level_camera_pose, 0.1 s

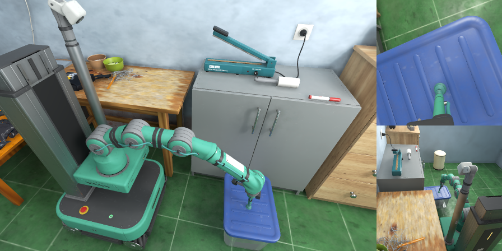R 345 1079 537, 15 99 9, -33 13 -93, 0. Camera 1321, 0 65 76, 100 0 0
R586770384515599509467513407000

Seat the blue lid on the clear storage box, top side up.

R585775384514599510466514407000
